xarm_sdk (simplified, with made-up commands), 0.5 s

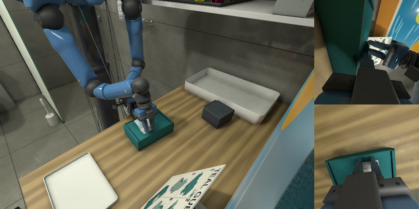R 563 -40 86, 26 -1 -97, -6 -100 0, 26. L 475 -34 85, 98 -13 -14, 14 -2 99, 0. Base. Camera 1010 -358 668, -61 50 -62, 63 77 0
right.set_servo_cartesian([562.5, -39.5, 85.5, -179.8, -14.8, -3.5])
right.set_gripper_position(235)
left.set_servo_cartesian([475.4, -33.9, 85.4, 98.0, 0.0, 82.7])
left.set_gripper_position(3)
base.move(0.0, 0.0, 0.0)

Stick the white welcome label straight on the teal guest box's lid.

right.set_servo_cartesian([563.6, -39.8, 82.2, -179.9, -14.9, -3.5])
left.set_servo_cartesian([475.6, -34.0, 85.4, 98.0, -0.3, 82.7])
left.set_gripper_position(85)
base.move(0.1, 0.1, 0.0)
